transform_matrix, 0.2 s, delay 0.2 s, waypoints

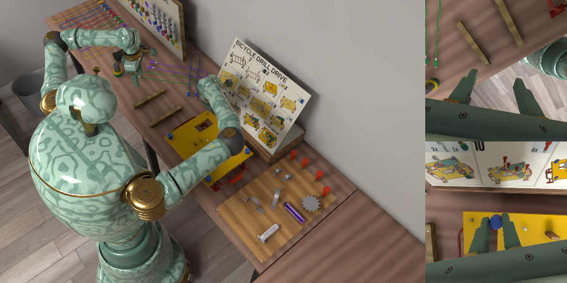R 568 -13 137, 26 4 -97, 16 -99 1, 20. L 405 302 227, 0 0 -100, -78 -63 0, 60. Base. Camera -129 -698 1349, 39 40 -83, 72 -70 0
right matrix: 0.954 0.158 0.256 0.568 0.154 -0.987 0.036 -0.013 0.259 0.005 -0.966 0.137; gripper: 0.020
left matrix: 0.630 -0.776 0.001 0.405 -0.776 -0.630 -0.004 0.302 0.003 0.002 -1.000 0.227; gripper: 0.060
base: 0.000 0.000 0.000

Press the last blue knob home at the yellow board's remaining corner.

right matrix: 0.953 0.167 0.251 0.563 0.162 -0.986 0.040 0.043 0.254 0.002 -0.967 0.112; gripper: 0.000
left matrix: 0.617 -0.787 0.001 0.406 -0.787 -0.617 -0.004 0.302 0.004 0.002 -1.000 0.226
